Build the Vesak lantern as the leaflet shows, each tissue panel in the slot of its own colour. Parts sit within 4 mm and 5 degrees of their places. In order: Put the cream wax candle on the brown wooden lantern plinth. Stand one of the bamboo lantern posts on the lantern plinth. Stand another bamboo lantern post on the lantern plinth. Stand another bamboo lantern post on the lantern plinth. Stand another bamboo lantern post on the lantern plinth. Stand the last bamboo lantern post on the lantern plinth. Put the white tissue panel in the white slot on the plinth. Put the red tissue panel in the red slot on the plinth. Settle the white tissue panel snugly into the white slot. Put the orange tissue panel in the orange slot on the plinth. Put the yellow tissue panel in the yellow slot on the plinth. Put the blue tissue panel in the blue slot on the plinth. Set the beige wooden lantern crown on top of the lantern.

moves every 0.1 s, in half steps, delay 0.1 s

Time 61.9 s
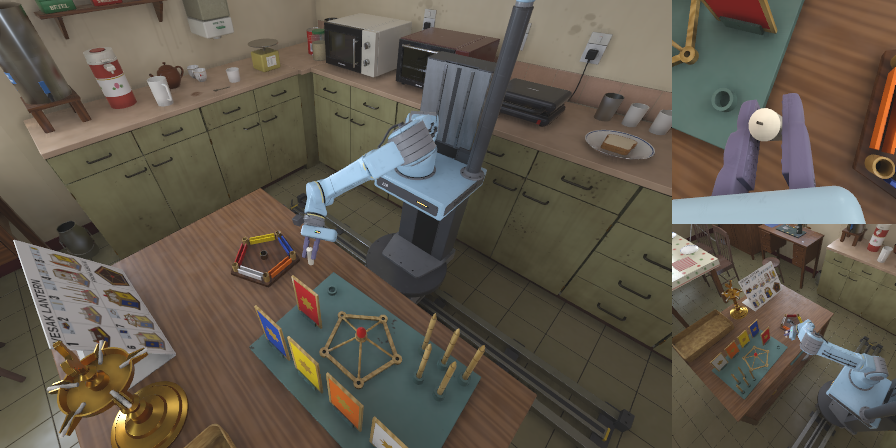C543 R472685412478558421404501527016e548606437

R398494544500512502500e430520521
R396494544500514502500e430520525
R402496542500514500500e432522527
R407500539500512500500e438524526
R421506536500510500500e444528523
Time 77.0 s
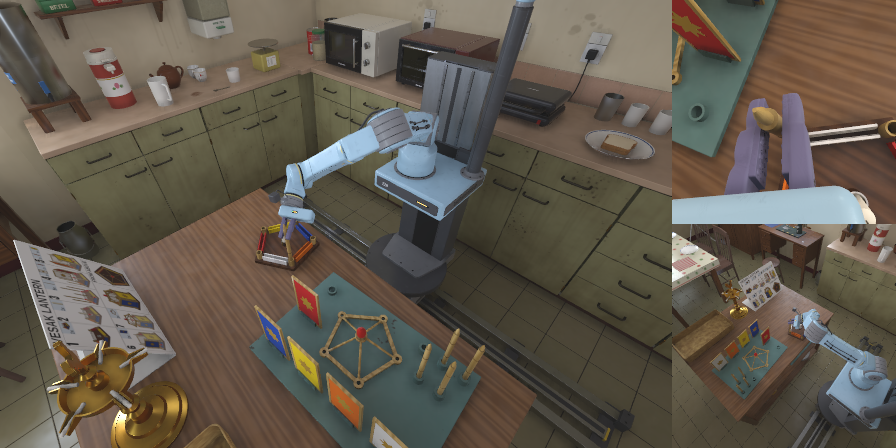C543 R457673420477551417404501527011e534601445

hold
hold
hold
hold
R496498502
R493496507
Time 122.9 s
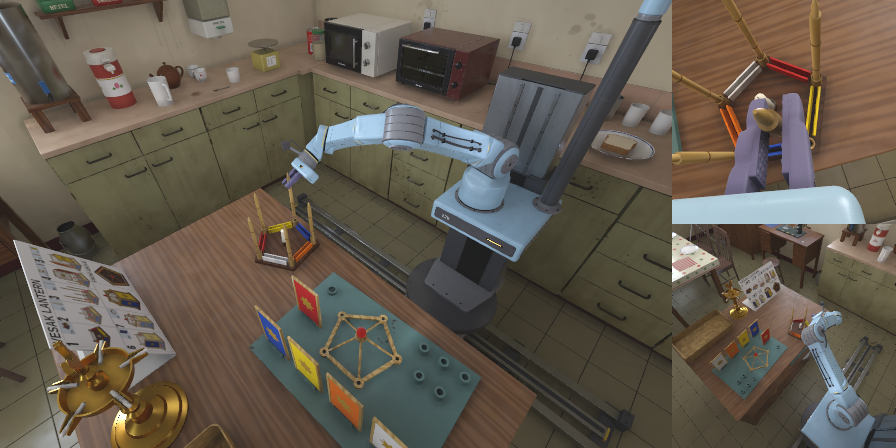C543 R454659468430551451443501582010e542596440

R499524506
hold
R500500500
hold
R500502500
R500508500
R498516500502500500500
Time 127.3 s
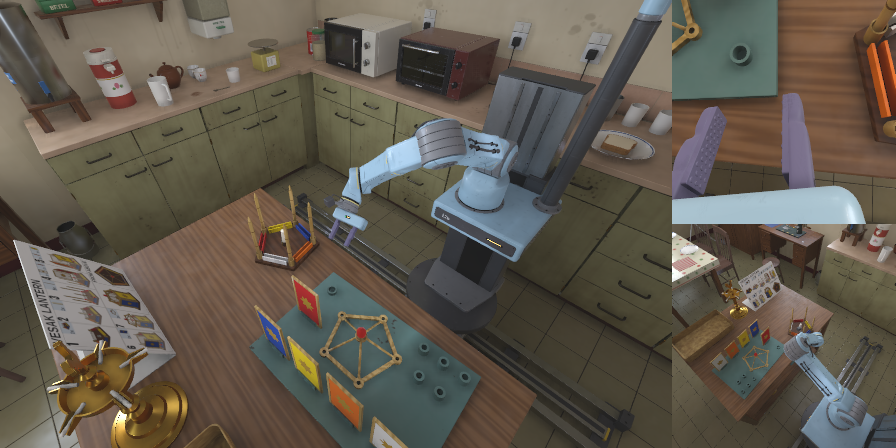C543 R494681423456561434417500555046e559595416

R487524407502484498500
R482520421502486498500
R482516441502490498500
R488508463502494498500
hold
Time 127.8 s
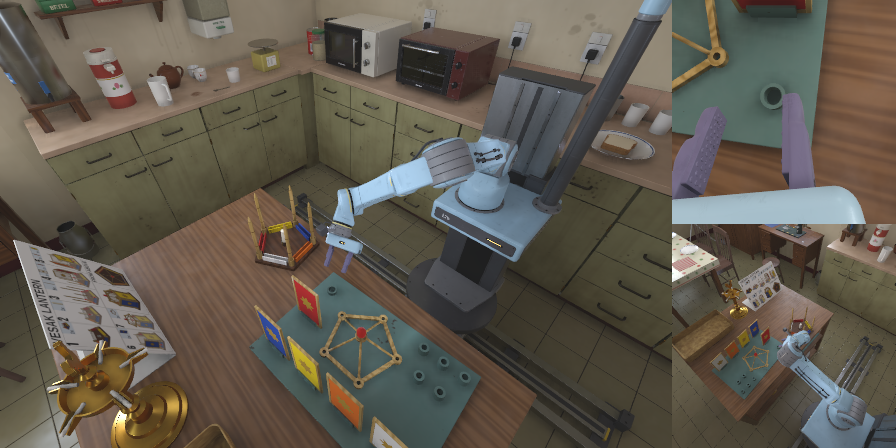C543 R491687402466564431410501544046e563602407

R498500500
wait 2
R500500500
R500502500
R497518494e497520492
R495536488e493536489
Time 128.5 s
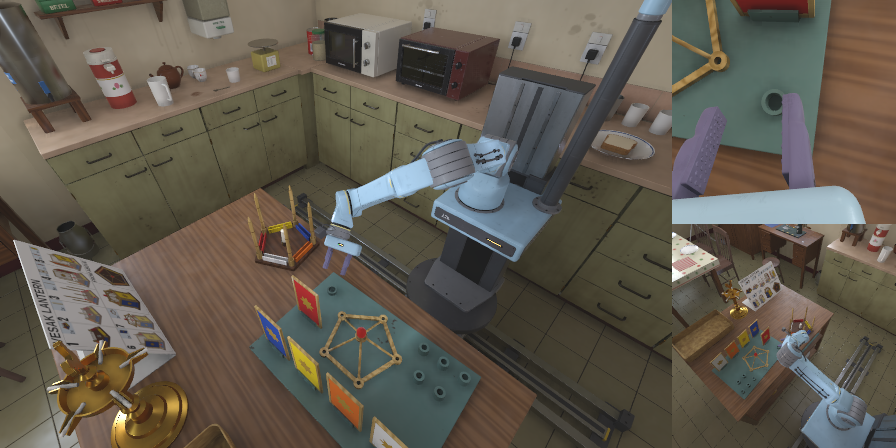C543 R490687401467564431410501544046e563603407

R492550483e489544489
R490556483500498502500e487550489
R494554484e489550489
R501544488498500500500
R507532493
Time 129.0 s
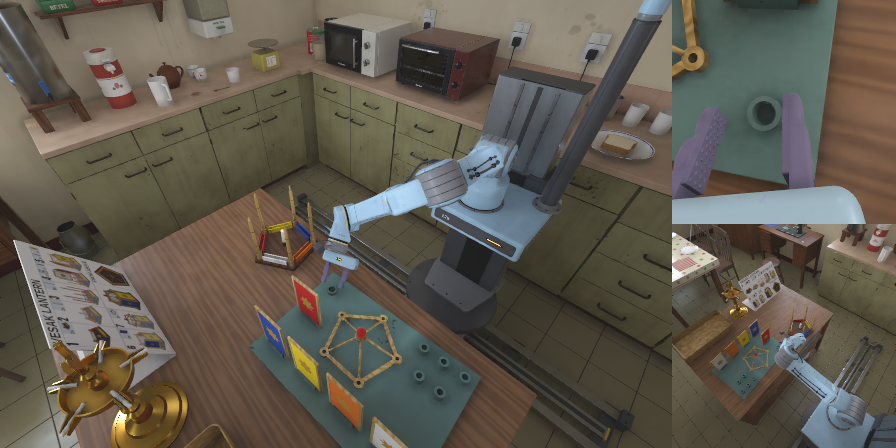C543 R488700397467564431410500543046e560615404

R508526495
R506516495
hold
hold
R502500500500500500460
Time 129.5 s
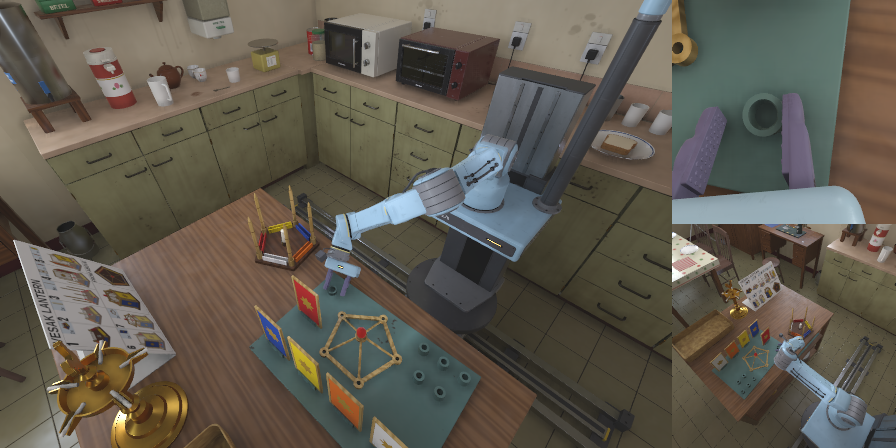C543 R490706396466563430410501544046e560619403

R502500500500500500460
R502500500500500500460
R502500500500500500467
hold
hold
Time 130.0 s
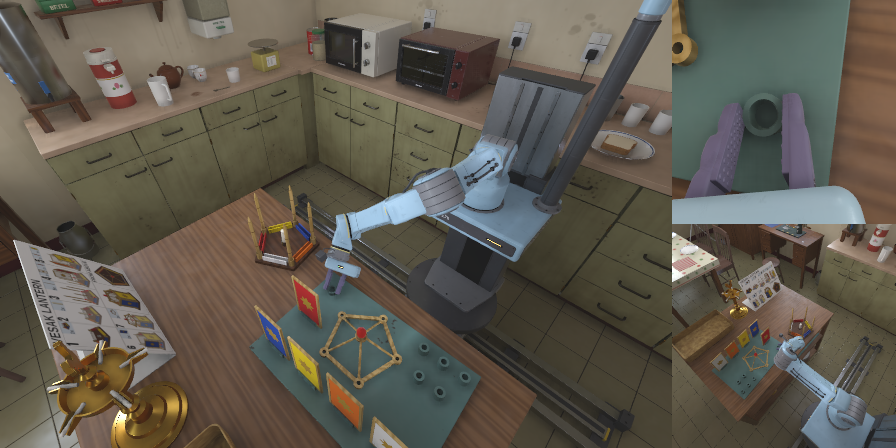C543 R490706396466563430410500544030e560619403

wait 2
R507500507
R511500515
R514500519
R514500519
R514500519
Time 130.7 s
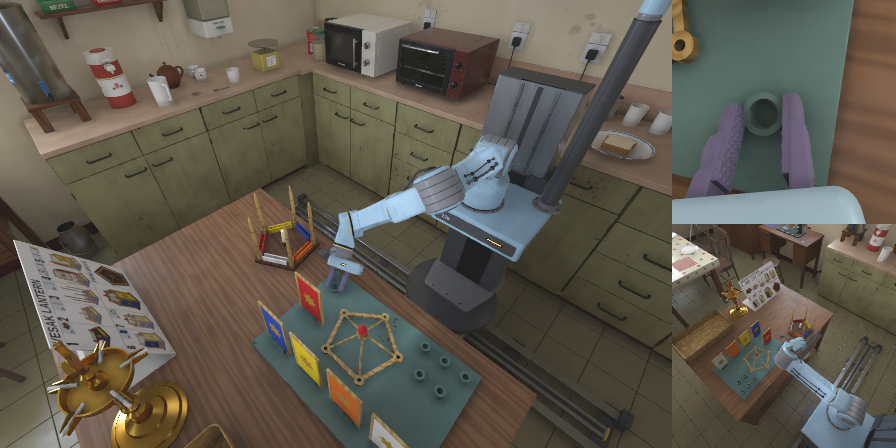C543 R492706399466563430410500544029e560618403

R514500521
R514500523
R517500527
R519500528e496498504
R519500530
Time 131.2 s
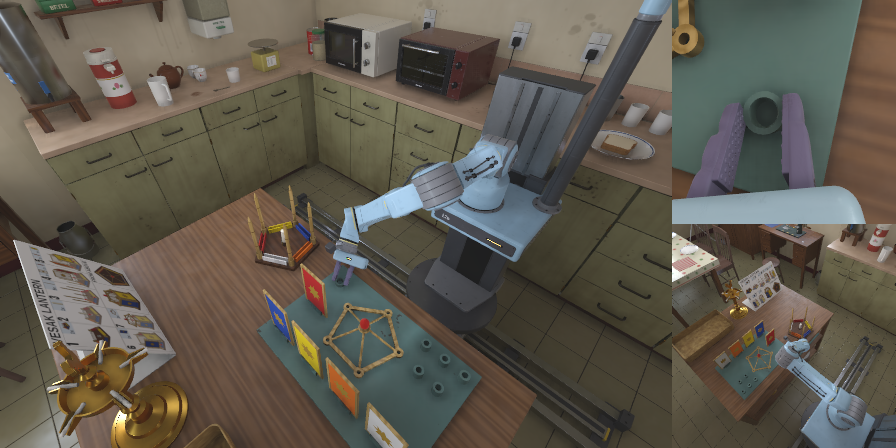C543 R497706405466563430410500544029e559616405

R519500530
R519500530
R521500528
R521500528
R521500528
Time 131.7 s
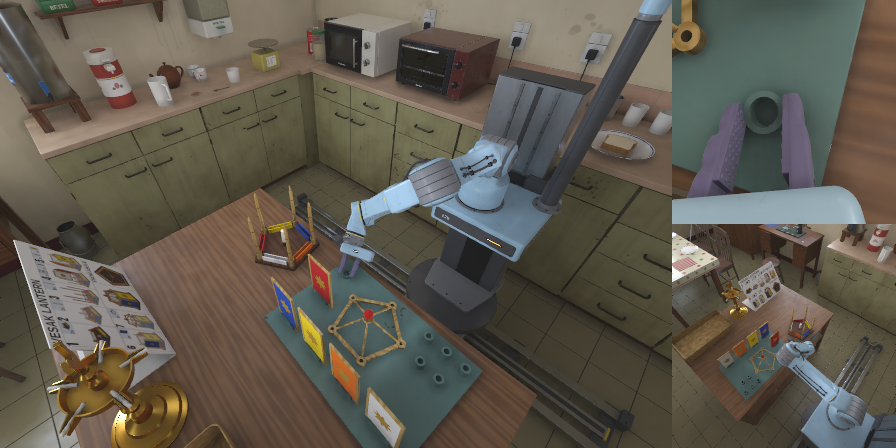C543 R502706412465563431411500545029e557614407

R521500528
R518500524
R516500521
R514500519e494502505
R514500519e494500505
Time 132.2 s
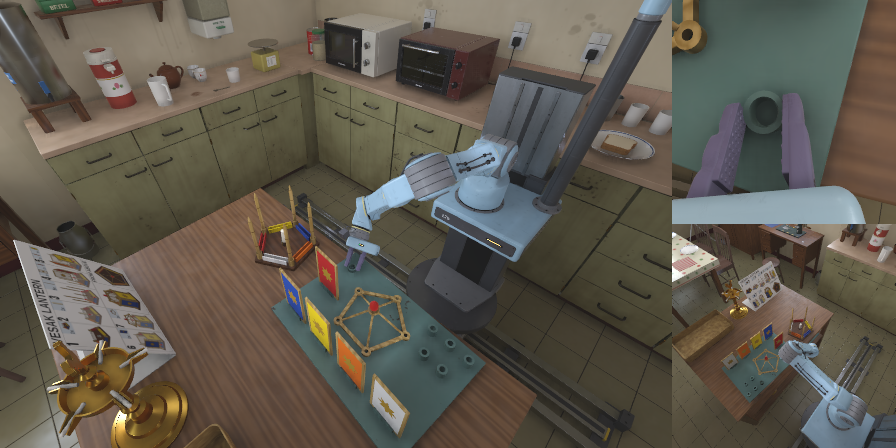C543 R506706419465563431411500546029e555613410

R514500519
R512500519
R507500511
hold
hold
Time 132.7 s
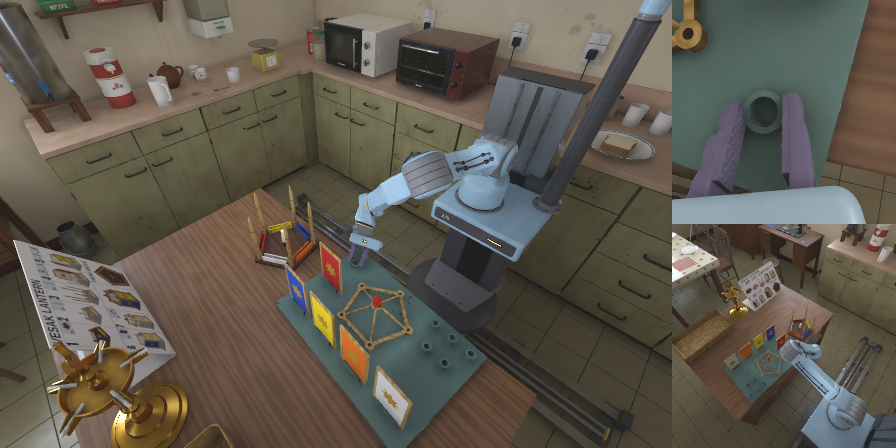C543 R509706422465563431411500545029e553613411

R502500500502496498517
hold
R502500500
R502500500500498500500
R500500500
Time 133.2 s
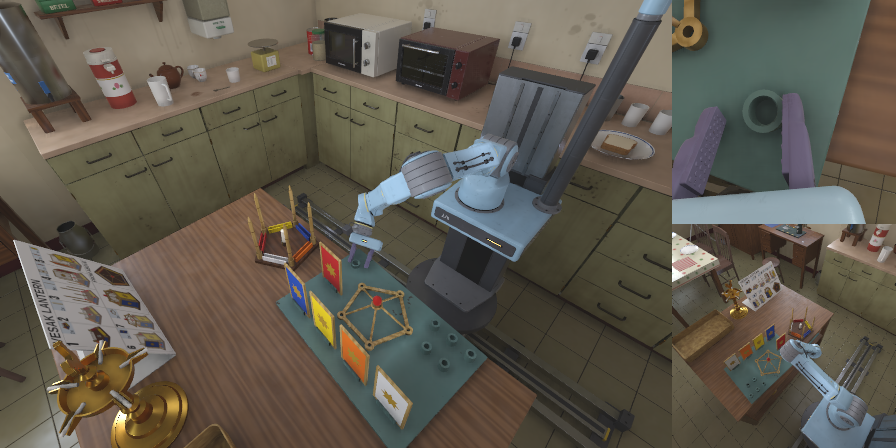C543 R509706423466564431410500544046e553612411

R496498502
R492492505
R492470503
R498448496500498500500
R505434467502492502500
R512432437506482503500
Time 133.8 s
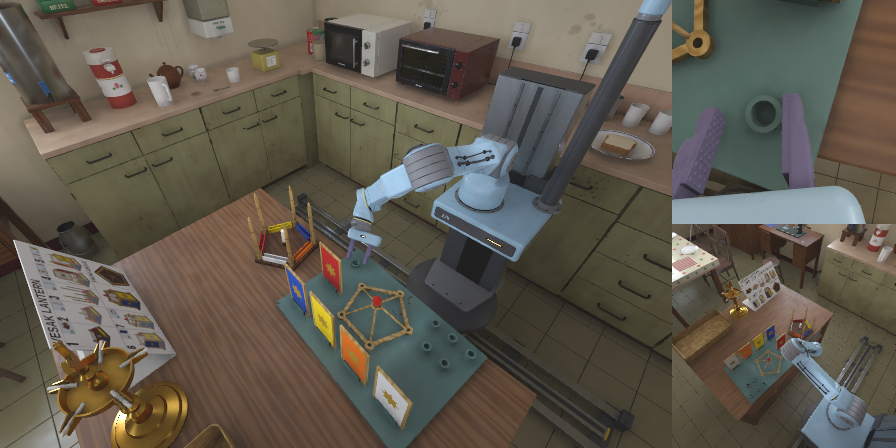C543 R508700423467564430410500543046e555607413

R516440414509476505500
R517450406509474507500e573466461
R519456400509472507500e571476463
R519456400509472505482e565478470
R517458400509472505500
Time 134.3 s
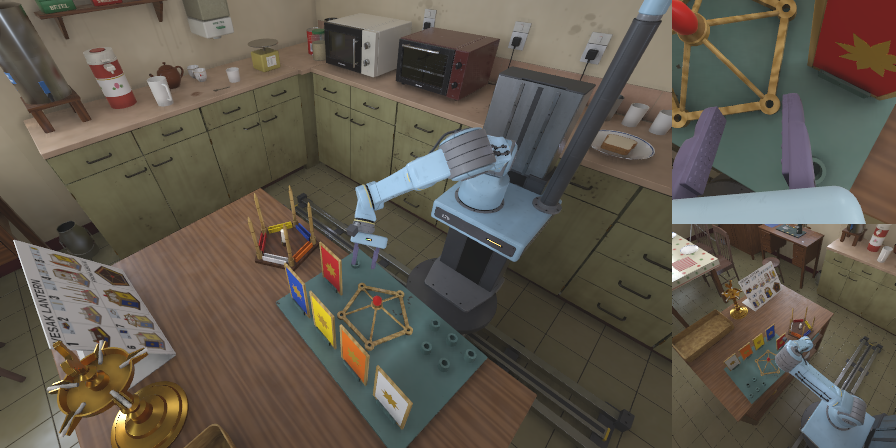C543 R512684400479567429403493522046e573595404

R519462400509472505500
R518464398509472507500
R519464400507472507500
R518466398509472505500e536506478
R518470398509472505500
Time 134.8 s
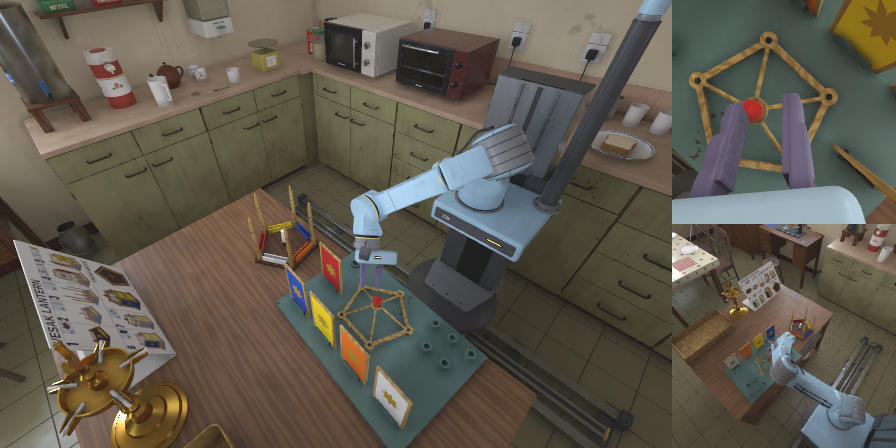C543 R517674373494572431401487495028e587591398

R520474398509472507500
R519472400509474507500
R518474398507474505500
R518476396507472505500e498536482
R518478398509472505500e492544481
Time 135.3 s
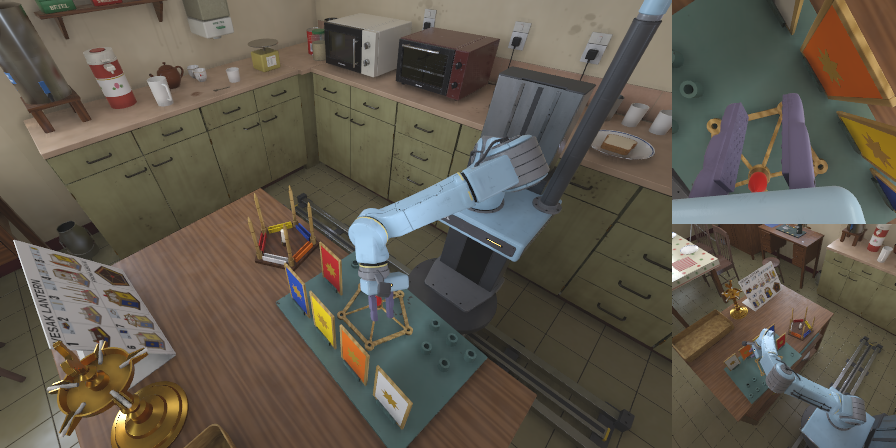C543 R523666344507578438407483468028e592595393

R519482400509472505500e477542490
R516484410507476505500e464534499
R511486427505480506500
R510486433504482504500
R508492439504486504500
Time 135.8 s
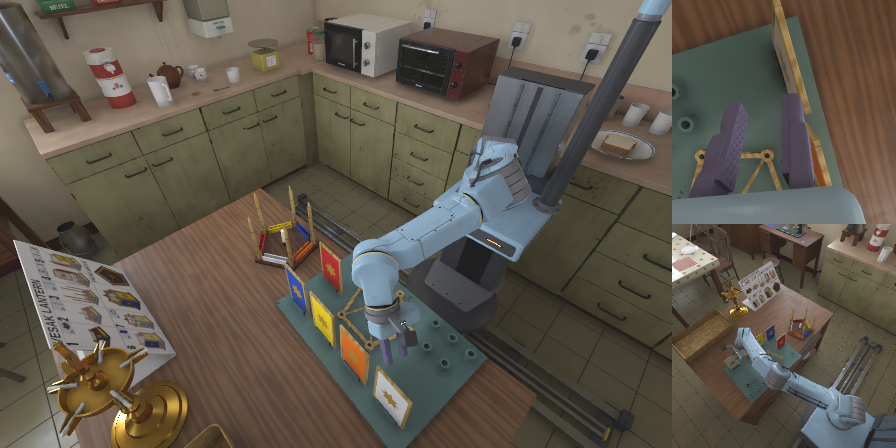C543 R527661320517583447418482445028e586606391

R507494451502488504500
R507494473500492502500
hold
hold
hold
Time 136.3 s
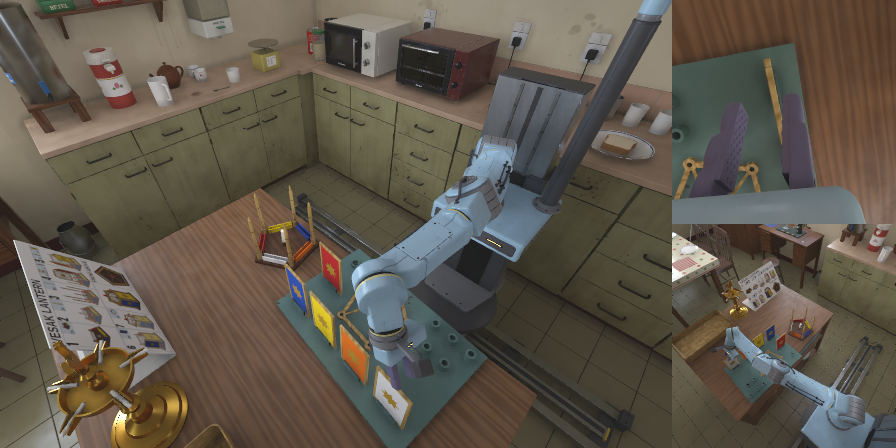C543 R529659309520585451424482438028e576618392

R505518487
R510536479
R508550483
R505548491
R506538497500500498500
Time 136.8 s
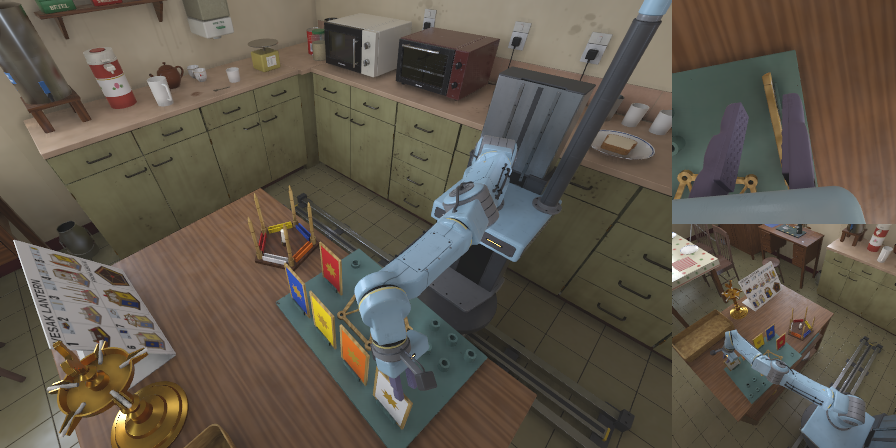C543 R530666306520585451424482438028e576622391

R508530503501500494500
R511516509505500493500
R511504509507500493500
R513498509507500491500
R511500511505500491500
